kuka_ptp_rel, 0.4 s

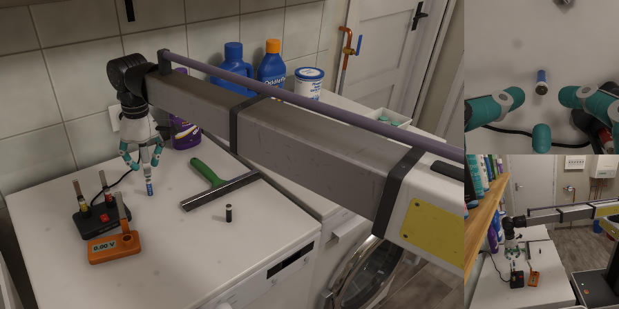R joints -11 221 209 0 -90 -93, 903 165 92, 0 0 -100, -23 97 0, 35, tips 0 -25 146, 22 13 146, -22 13 146. Torso joints 708. Camera 185 419 613, 67 -49 -55, -59 -81 0

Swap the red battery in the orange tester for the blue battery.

GRIP(34.7)
SET_torso({t1 -38.9})
